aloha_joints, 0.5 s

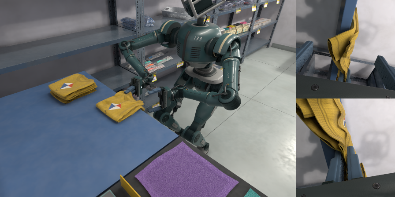R joints 74 35 -111 112 -31 -74 22, 548 -70 820, 98 22 -1, 1 2 100, 8. L joints 61 34 -107 119 -40 -82 15, 484 57 797, 98 -21 0, 0 0 100, 110. Torso joints 246. Base. Camera 1086 704 1416, -56 -62 -56, -74 67 0
[1.071, 0.597, -1.867, 2.072, -0.700, -1.426, 0.263, 1.00, 1.289, 0.603, -1.937, 1.960, -0.550, -1.283, 0.377, 0.07, 0.246, 0.000, 0.000, 0.000]

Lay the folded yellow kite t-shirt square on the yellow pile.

[1.117, 0.533, -1.820, 1.896, -0.633, -1.302, 0.299, 1.00, 1.288, 0.602, -1.937, 1.959, -0.551, -1.283, 0.378, 0.07, 0.246, 0.000, 0.000, 0.000]
